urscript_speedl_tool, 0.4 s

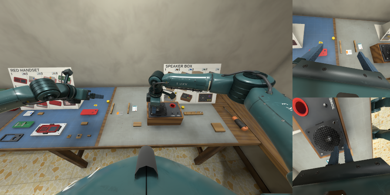R 46 446 372, -1 100 -1, -7 -1 -100, 17. L -296 353 397, 19 71 68, 97 -3 -25, 110. Base. Head 0 43. Camera 570, 0 68 73, 100 0 0

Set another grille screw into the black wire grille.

speedl(in_tool([0.125, -0.031, -0.030, 0.00, -0.01, -0.70]), a=5) # right
rq_move(216) # right
speedl(in_tool([0.000, 0.000, 0.000, 0.00, 0.00, 0.00]), a=5) # left
rq_move(0) # left
set_base([0.000, 0.000, 0.000])
set_head([0.00, 0.00])
